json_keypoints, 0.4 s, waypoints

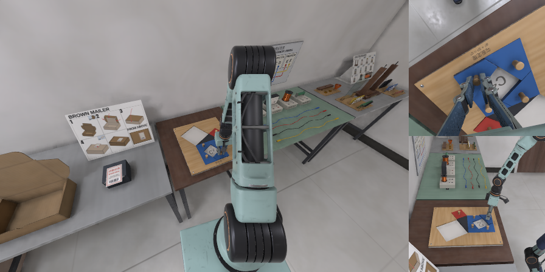R 490 -132 41, 13 -3 -99, 13 99 -1, 16. Base. Camera -3 114 752, 67 -18 -72, -26 -96 0
{"arm": {"points": [473.8, -129.0, 160.4, 487.5, -149.9, 41.6, 492.1, -114.6, 41.3]}, "base": [0.0, 0.0, 0.000]}

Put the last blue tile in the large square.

{"arm": {"points": [473.0, -130.5, 154.3, 488.0, -144.1, 35.6, 490.6, -124.2, 35.3]}, "base": [-0.3, 0.0, 0.000]}
